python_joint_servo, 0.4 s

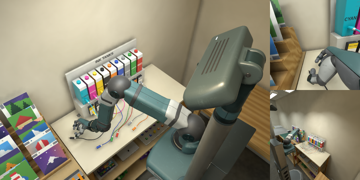R joints -22 63 105 -44 65, 624 264 68, 28 70 -66, 91 -42 -6, 14, tips 17 27 106, 17 67 108, 6 43 74. Torso joints 788. Base. Camera -110 531 1197, 46 -50 -74, -73 -68 1
arm.servo_j([-0.378, 1.105, 1.834, -0.773, 1.134])
arm.gripper.move(0.014)
arm.move_thumb(0.017, 0.027, 0.106)
arm.move_index(0.017, 0.067, 0.108)
arm.move_middle(0.006, 0.043, 0.074)
torso.move(0.788)
base.move(0.000, 0.000, 0.000)

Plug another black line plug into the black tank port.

arm.servo_j([-0.396, 1.252, 1.702, -0.834, 1.090])
arm.move_thumb(0.017, 0.027, 0.107)
arm.move_index(0.017, 0.068, 0.108)
arm.move_middle(0.006, 0.044, 0.075)
